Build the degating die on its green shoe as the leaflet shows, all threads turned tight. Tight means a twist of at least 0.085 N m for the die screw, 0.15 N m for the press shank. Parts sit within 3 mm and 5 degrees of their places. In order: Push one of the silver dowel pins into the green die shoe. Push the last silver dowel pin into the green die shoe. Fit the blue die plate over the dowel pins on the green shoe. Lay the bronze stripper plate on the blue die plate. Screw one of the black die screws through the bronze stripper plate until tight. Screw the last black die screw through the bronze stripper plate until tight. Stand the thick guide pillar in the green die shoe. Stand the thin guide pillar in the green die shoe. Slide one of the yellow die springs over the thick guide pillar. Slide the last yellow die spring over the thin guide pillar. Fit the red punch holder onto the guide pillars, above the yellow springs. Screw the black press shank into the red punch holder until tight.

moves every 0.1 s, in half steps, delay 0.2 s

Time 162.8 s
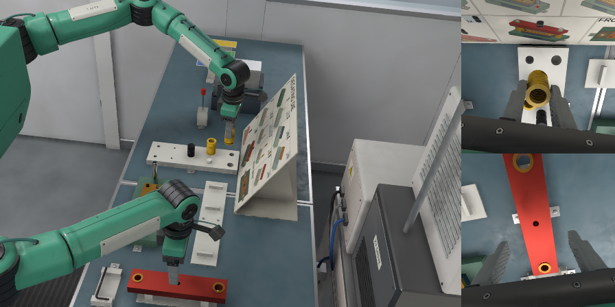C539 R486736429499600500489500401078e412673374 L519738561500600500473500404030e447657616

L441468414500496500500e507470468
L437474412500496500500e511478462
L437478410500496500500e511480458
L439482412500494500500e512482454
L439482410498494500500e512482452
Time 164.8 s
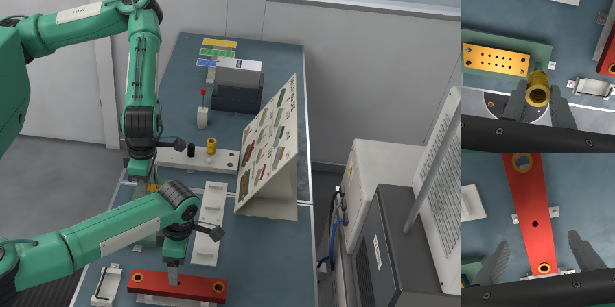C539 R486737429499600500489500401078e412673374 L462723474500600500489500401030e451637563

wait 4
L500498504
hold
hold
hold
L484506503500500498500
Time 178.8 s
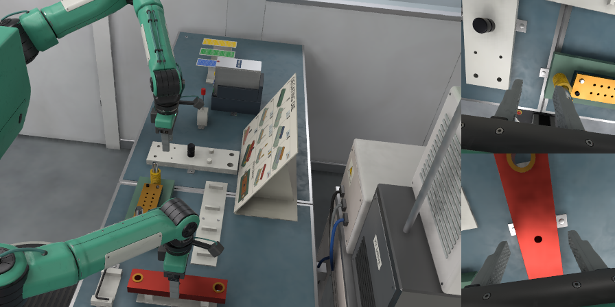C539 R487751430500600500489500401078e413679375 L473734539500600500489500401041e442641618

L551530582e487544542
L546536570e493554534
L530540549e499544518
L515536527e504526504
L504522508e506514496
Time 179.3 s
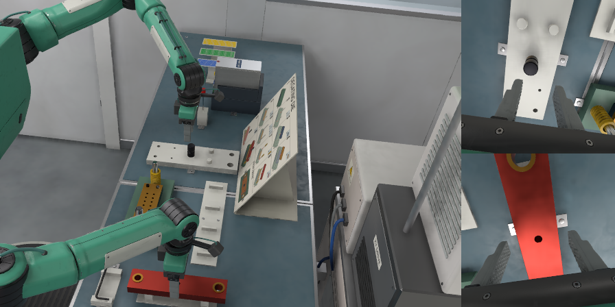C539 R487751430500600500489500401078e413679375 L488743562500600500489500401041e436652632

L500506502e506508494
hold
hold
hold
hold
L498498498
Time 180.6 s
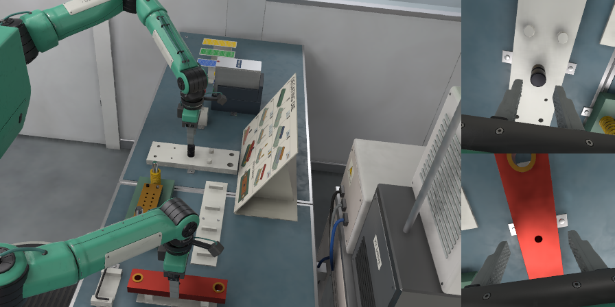C539 R487751430500600500489500401078e413679375 L489746563500600500489500401041e437654632

R498530500
R498516502
hold
hold
R498498500500498500460
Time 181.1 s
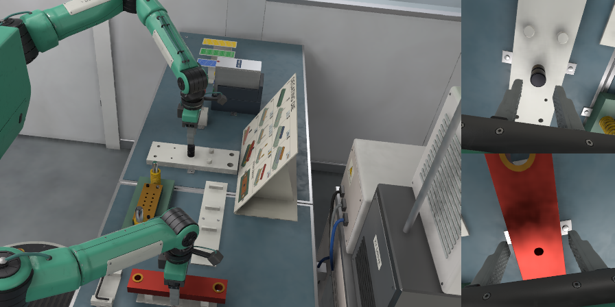C539 R487759431500600500489500401078e414683376 L489746563500600500489500401041e437654632

R498498500500500500460
R498498500500500500460
R498498500500500500490
R498498500500500500490
R498498500500500500490
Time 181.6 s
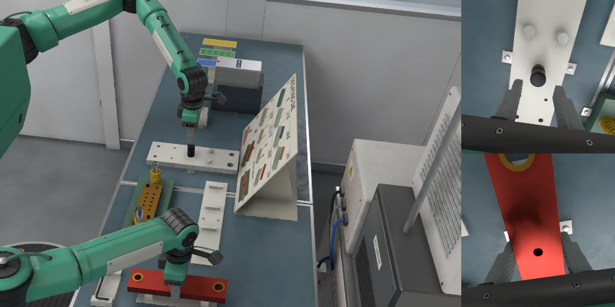C539 R487759430500600500489500401056e414683376 L489746563500600500489500401041e437654632

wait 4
R498474500
R498448502
R498420510 L496498500
R491402518
R489414524
R491442526500502498500
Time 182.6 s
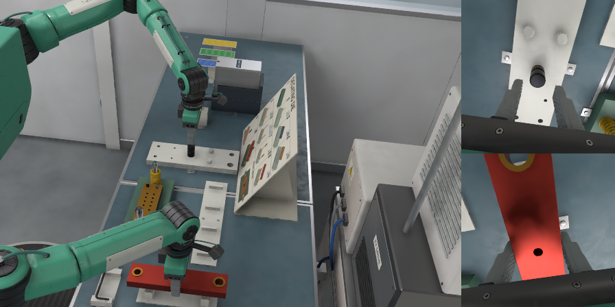C539 R487748431499600500489500401056e413678375 L489746562500600500489500401041e437654632

R493464522500510498500e510484508
R493470520500518500500e512486510
R489470526500526500500e512488510
R485468536500532498500e514490512
R483468541500534498500e516490515
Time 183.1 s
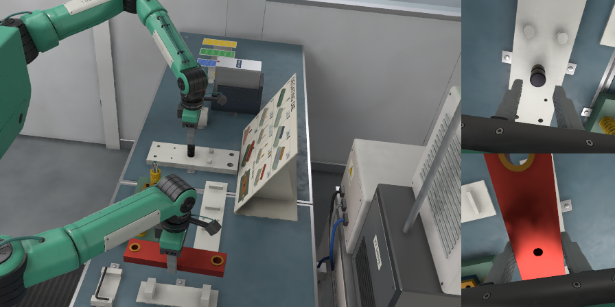C539 R485737437499600500480500402056e415673376 L489746562500600500489500401041e437654632

R480470545500534500500e515486517
R478474549500536500500
R478476553500534500500
R478478555502532500500
R478482553502530498500
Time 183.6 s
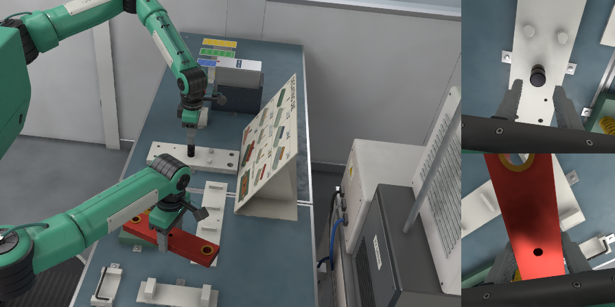C539 R480732447500600500452499412056e417671379 L488746562500600500489500401041e437654632

R482486545500526498500
R485486538500522500500
R483488541502524500500
R480488547502530500500
R478488549500530500500
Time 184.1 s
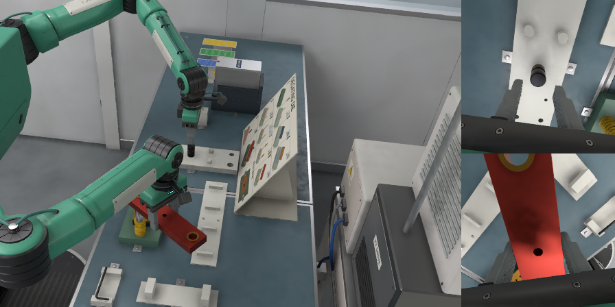C539 R475729461499600500429500430056e422670385 L489746563500600500489500401041e437654632

R480486547500528498500
R483488541500522498500
R483488535500518500500
R480488545500522500500
R476488557502528500500e525490539
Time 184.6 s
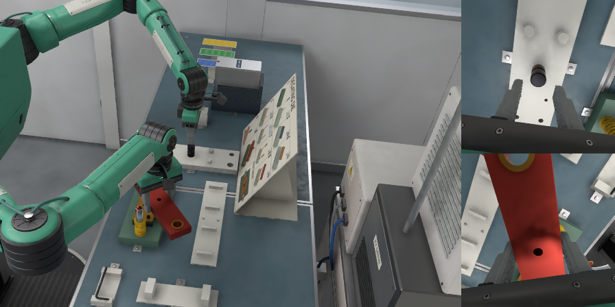C539 R471728473500600500413500450056e427669392 L489746563500600500489500401041e437654632

R472488565502530500500
R472490565500532498500
R474494561500534498500
R478498553502536500500
R481500543502536500500
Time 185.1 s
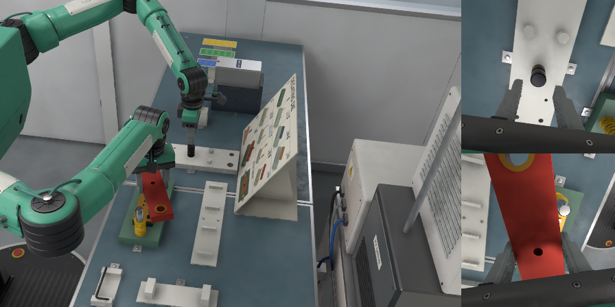C539 R465727487500600500404500473056e432668400 L489746563500600500489500401041e437654632

R485502534500534500500
R487502524500528500500
R491502516502520500500
R492506510502512498500
R492512508
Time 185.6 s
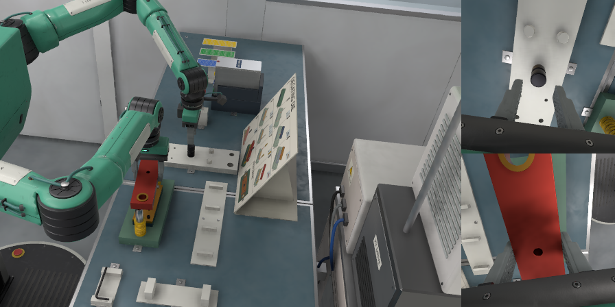C539 R461730499499600500400499507056e437669409 L489746563500600500489500401041e437654632

R494506506
R496496502500500500500
hold
hold
R498492498
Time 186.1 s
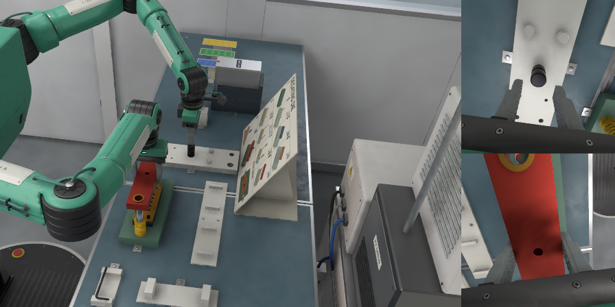C539 R460733501500600501401500510056e437671410 L489746563500600500489500401041e437654632

hold
hold
R498492496
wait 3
R496502500
R494512502
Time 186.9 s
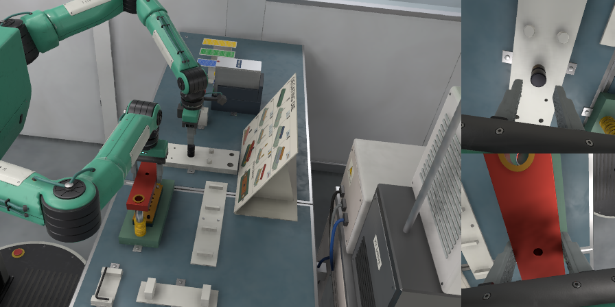C539 R461733500500600501401500510056e437671410 L489746563500600500489500401041e437654632

R494514500
R496510498
R498510498
R498510498
R496504500
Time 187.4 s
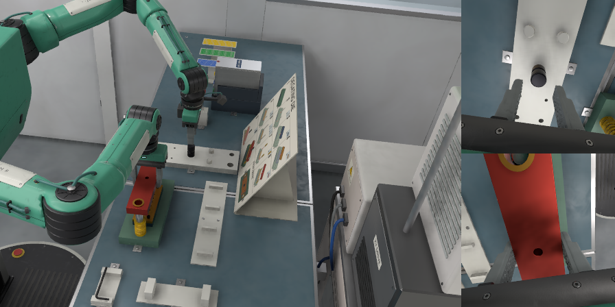C539 R460738500500600501401500511056e438674410 L489746563500600500489500401041e437654632

hold
hold
R498490498
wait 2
R498506498
R498520498
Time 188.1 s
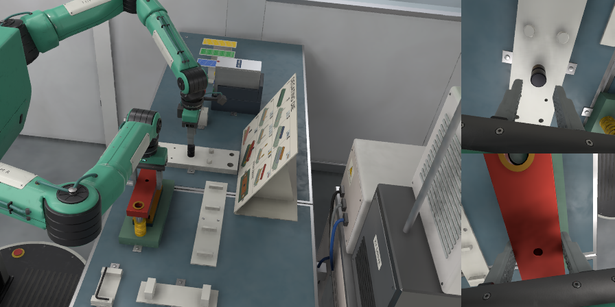C539 R460740500500600501401500511056e438674410 L489746563500600500489500401041e437654632

R496524498
R496522498
R496518498
R496514498
R498504500
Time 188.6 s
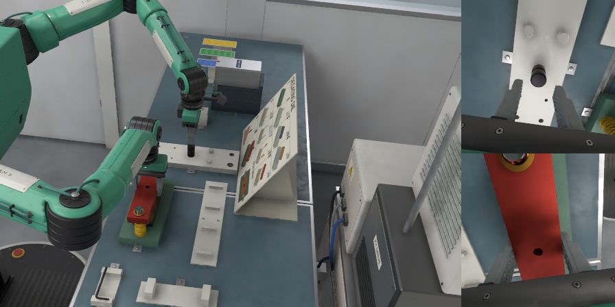C539 R460747500500600501401500511056e438679411 L489746563500600500489500401041e437654632

hold
hold
R498492498
hold
hold
hold
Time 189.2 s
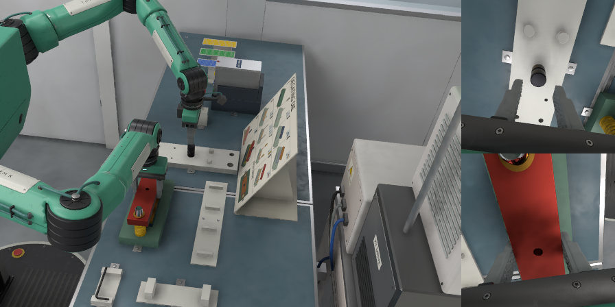C539 R460748500500600501401500511056e438679411 L489746563500600500489500401041e437654632

R498498500500500500516
hold
hold
R498500498
hold
R496482498 L498510498
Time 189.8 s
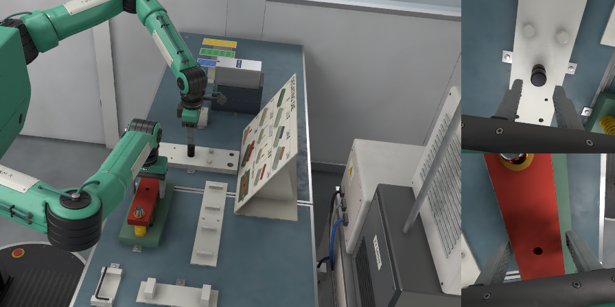C539 R460747501500600501401500511072e438679411 L488746563500600500489500401041e437654632

R496462498 L496524498
R498446494 L496536500
R496442486500500500508 L498540500
R493446464 L498536500
R490450438500500500507 L498526498
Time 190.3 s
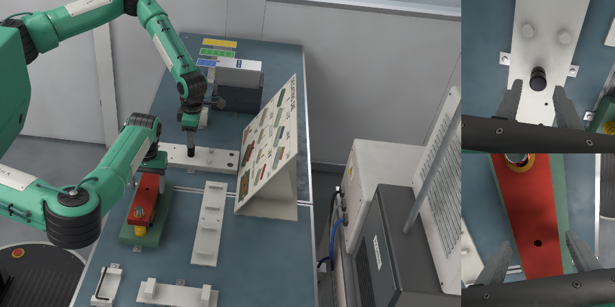C539 R460741500500600501401500511072e437676410 L488751563500600500489500401041e438657631

R487458416 L496512498
R487462402500500500504 L496502498500500500460
R486468395
R485472397498500500506
R486474395e435484424
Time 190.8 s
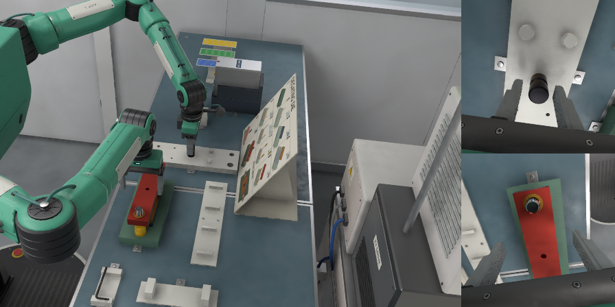C539 R458729483500600501401500510089e429669394 L488757563500600500489500401038e439660631

R486476395500500502503 Le506496490
R486476395
R486476395498502500505
R485476397
R487478404498500502507
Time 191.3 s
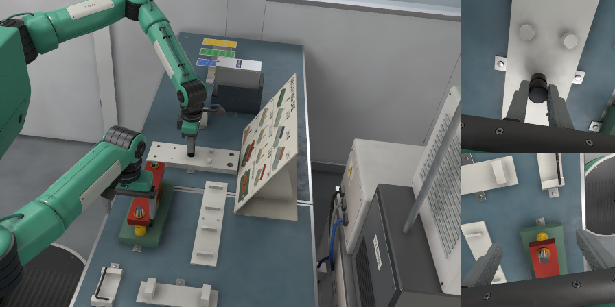C539 R455722452500600501401500510103e406666369 L488757563500600500489500401024e439659630

R489482422
R492486442
R495492468
R496496490
hold
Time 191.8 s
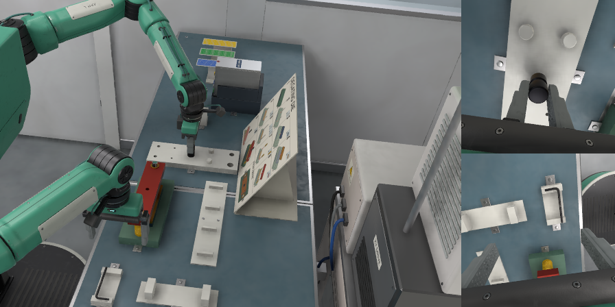C539 R453717431500600500401499511110e392667360 L488757563500600500489500401024e439659630

hold
hold
R498498500
L498490500
L498470498
L494450490
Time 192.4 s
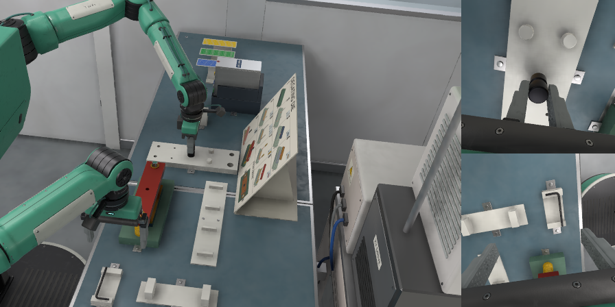C539 R452717430499600500401499511110e392667360 L488757563500600500489500401024e439659630

L485440473
L478436451
L470440431e517466461
L465448417e524466449
L463452411e526470443
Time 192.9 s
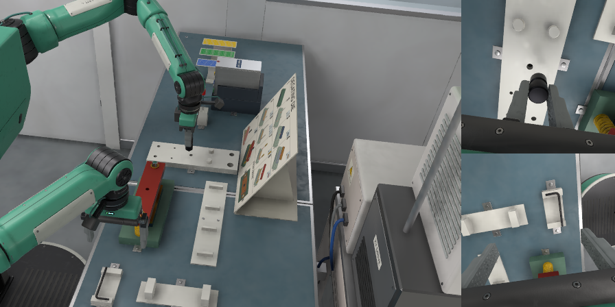C539 R452717431499600500401500511110e392667360 L485744555500600500489500401024e440652627

L463456411e526474441
L461458411e524476439
L459460411e524480435
L461462411e522478429
L461464409e520478427
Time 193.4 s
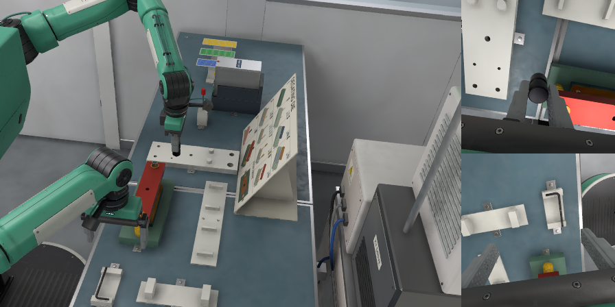C539 R452717430499600500401499511110e392667360 L477733533500600500489500401024e445645615

L461468407e519480421
L461478411
L465494419
L472510437
L481526463
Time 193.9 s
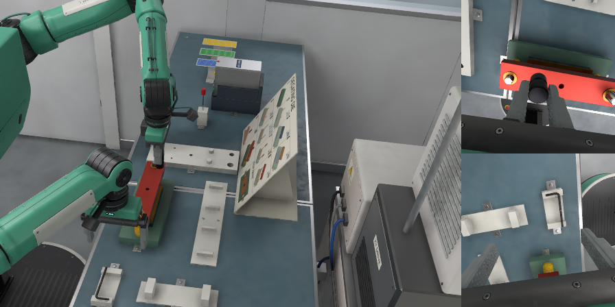C539 R452717430499600500401499511110e392667360 L467725508500600500489500401024e450639595

L491528484
L496516496
L498502502
hold
hold
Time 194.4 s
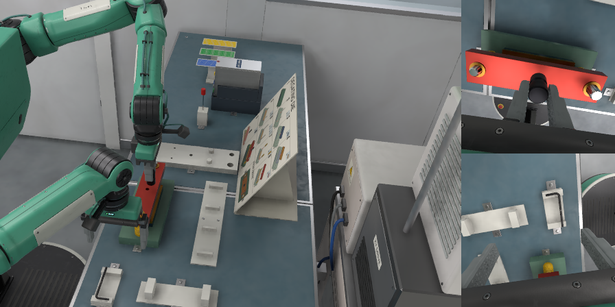C539 R453717430499600500401499511110e392667360 L463730498500600500489500401024e453642586

hold
hold
L500498504
L498498506
hold
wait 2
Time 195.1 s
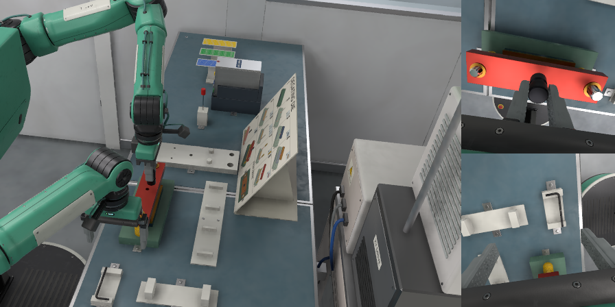C539 R452717430499600500401499511110e392667360 L463730499500600500489500401024e453642586

L490506502e500498492
L484514503
L484516503
L490516502
L494516502502500500500
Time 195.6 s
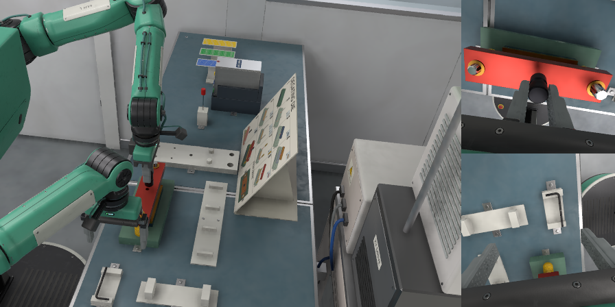C539 R452717430499600500401500511110e392667360 L460733499500600500489500401024e453642585

L498512502
L498506502
hold
hold
hold
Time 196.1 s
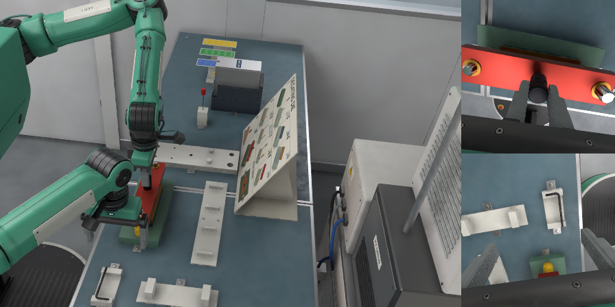C539 R452717430500600500401500511110e392667360 L460736499500600501489501401024e453644584

L498502502500550500500
L498502502500600500500e506520506
L498502502500620500500
L498502502502622500500e506524504
L498502502502624500500e504520502
L498502502502622502500
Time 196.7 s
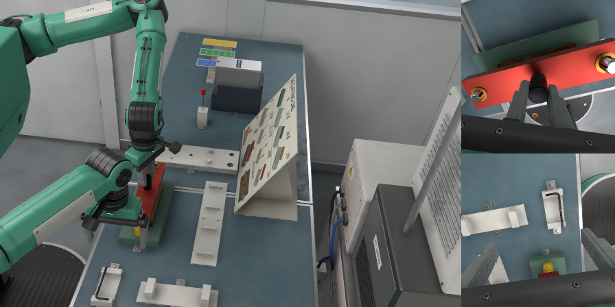C539 R452717430499600500401500511110e392666360 L460736499500600500437500422024e454647586

L496502502502622500500e504518502
L496502500502622500500
L496502500502622502500e504518500
L496502500502624502500
L496502500502624502500e504520502
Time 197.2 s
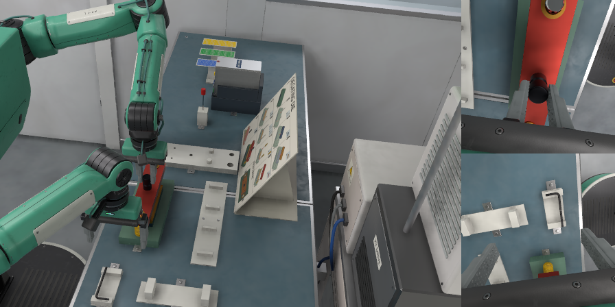C539 R452717430500600500401500511110e392667360 L460736499501600500406501533024e455652588

L496502502500622502500
L494502502500624502500e504520502
L494502502502624502500
L494502502502624502500e502512498
L496502502502622502500
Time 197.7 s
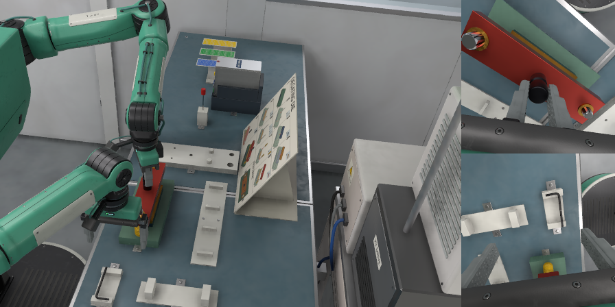C539 R452717430499600500401499511110e392667360 L460736499501600499478501598024e455655589

L496502502502622502500e502514498
L496502502502620502500
L496502502502600502500
L496502502502574502500e502508496
L496502504502540500500
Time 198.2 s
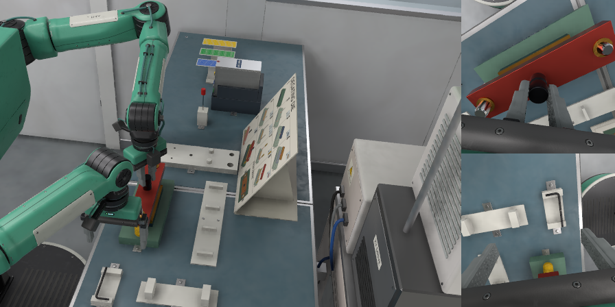C539 R452717430500600500401500511110e392667360 L460736499500600499578501563024e456658590

L496502504502514500500
hold
hold
L498498502500500500500
hold
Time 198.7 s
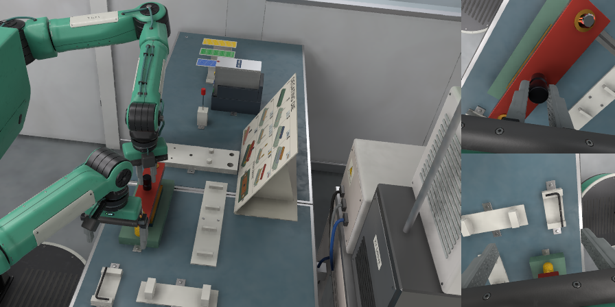C539 R452717430499600500401499511110e392667360 L460736499500600499594501533024e456659590

hold
hold
L498498502500500500510
L498498502500500500509
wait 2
L498500504500482500500
L498502504502436500500
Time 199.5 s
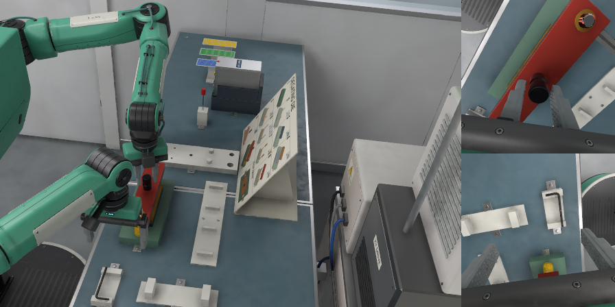C539 R452717430500600500401500511110e392667360 L460736499500600499594501533033e456659590

L498502504502396500500e500494492
L498500502500382498500
L498498500498380498500e498488496
L498498502498380498500
L498498502500378498500
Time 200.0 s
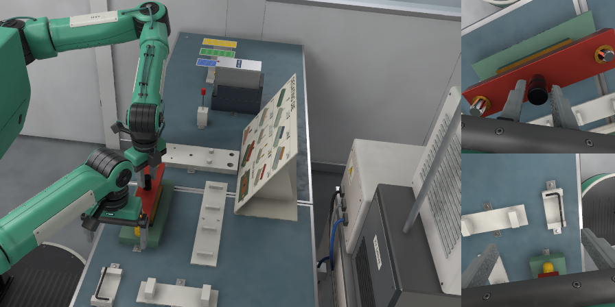C539 R452717430499600500401499511110e392667360 L460736499500600500556500583033e456658589

L498500502500378498500e500490494
L498500502498378498500
L498498502498380498500e498486496
L498498504498380500500
L500496502500378500500e498486494
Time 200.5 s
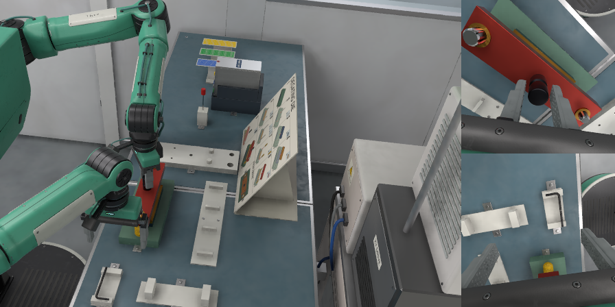C539 R452717430499600500401499511110e392667360 L460736499500600500450500586033e455655588

L500498502500378500500
L498498502498380498500e498486492
L498498502498378498500
L498498502498378498500e496482492
L498500502498380500500
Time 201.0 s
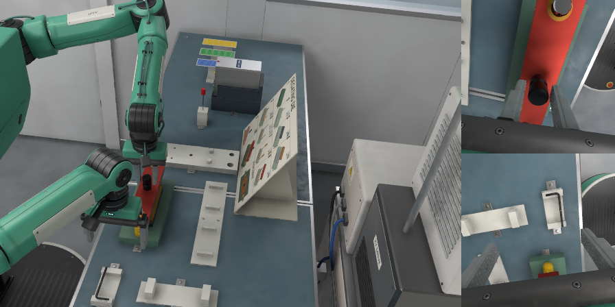C539 R452717430499600500401499511110e392667360 L460736499500600500400500493033e455651587

L498498502498378500500e496484490
L498498502500378500500
L498498504500380500500e496482488
L500498504498380498500
L498498502498380498500e494478490
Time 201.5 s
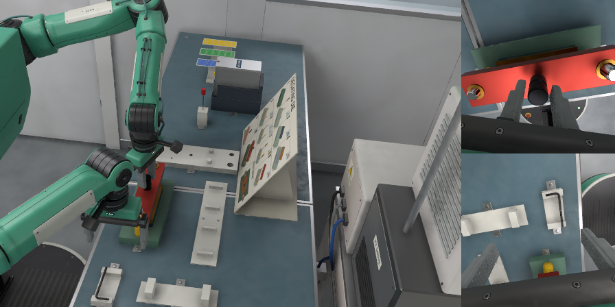C539 R452717430499600500401500511110e392667360 L460736499500600500464500407033e454646585

L498498502498378498500
L498498502498378498500e494478486
L498498502498386500500
L498498502498412500500
L498498502500440500467e496488490
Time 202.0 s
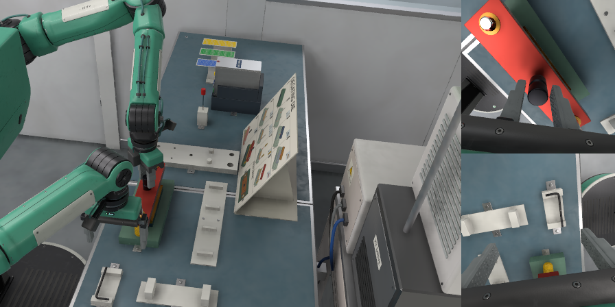C539 R452717430499600500401499511110e392666360 L460736499500600500575500434033e452638582

L498498504500470500500
hold
hold
L500498502500520500500
L500498502500564500500
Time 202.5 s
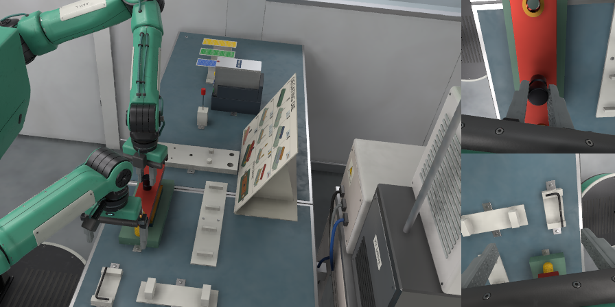C539 R452717430499600500401499511110e392667360 L460737499499600500594501466024e451636581

L498498502500604500500e508526510
L498498502502620500500
L498498502502620500500e508526508
L498498502502622500500
L498498502502622502500e508524506
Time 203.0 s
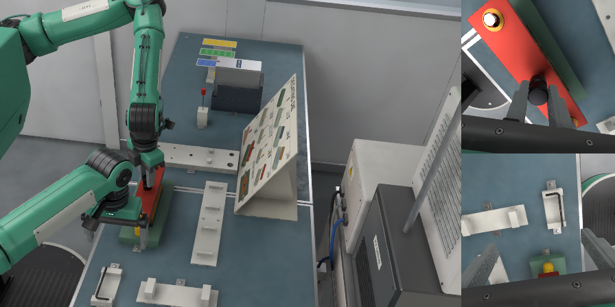C539 R452717430499600500401499511110e392667360 L460737499500600500555500416024e452641583

L496498502502620502500
L496500502502620500500e506522502
L496500502504622500500
L498500502504622500500e504518500
L498500502504622500500
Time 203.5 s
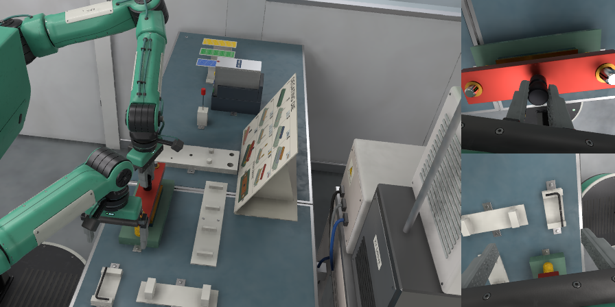C539 R452717430499600500401499511110e392667360 L460737499500600499449499414024e454647586

L498500502504622500500
L498500502502622500500e504516500
L498500502502622500500
L496500502502620500500
L498500502502622500500e504518500
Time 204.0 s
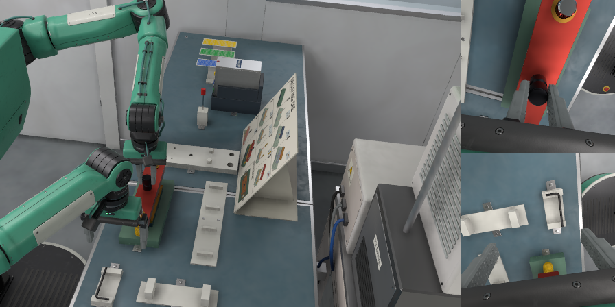C539 R452717430500600500401500511110e392667360 L460737499500600499402500521024e455652588

L496500502502622500500
L496500502502622500500e502510500
L496500502502620500500
L498500502502622502500e502512498
L498500502502622502500
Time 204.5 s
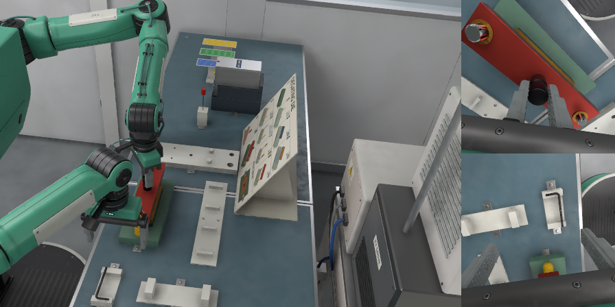C539 R452717430499600500401499511110e392667360 L460737499500600499465501594024e455655589

L496500502502622500500e502512498
L496500502502622500500
L496500502502614502500e502510496
L498500502504594502500
L496500502502566500500
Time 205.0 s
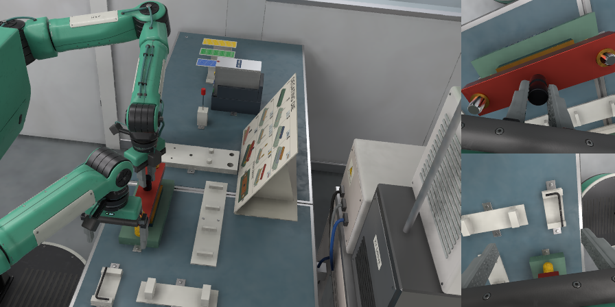C539 R452717430499600500401499511110e392667360 L460737499500600499577501564024e456659590

L496500502502532500500
hold
hold
L496500502500500500510
L496500502500500500509
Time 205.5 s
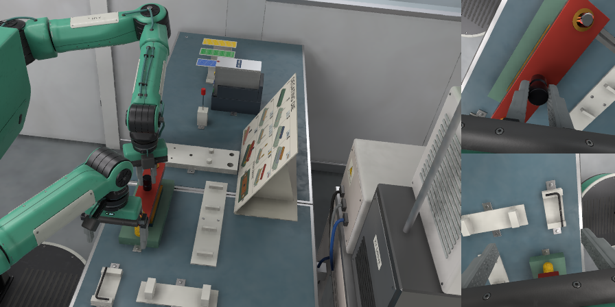C539 R452717430499600500401500511110e392667360 L460737499500600500596500529024e456660590

hold
L500498502
L500498502500496500500
L500498502500460500500
L498498502500412498500e500494496
